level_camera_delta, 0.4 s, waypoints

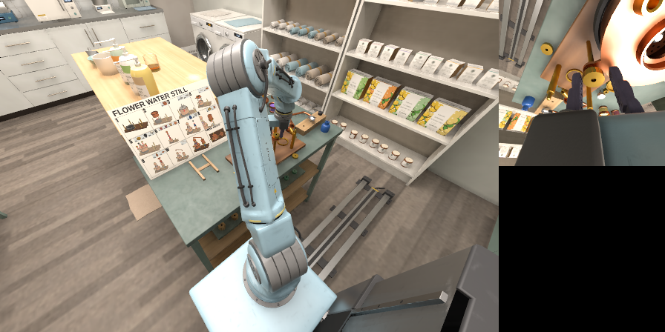R 128 503 620, 0 100 0, -100 0 -4, 37. Base. Camera 642, 0 75 66, 100 0 0

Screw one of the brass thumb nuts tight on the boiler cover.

R494499512500401500500
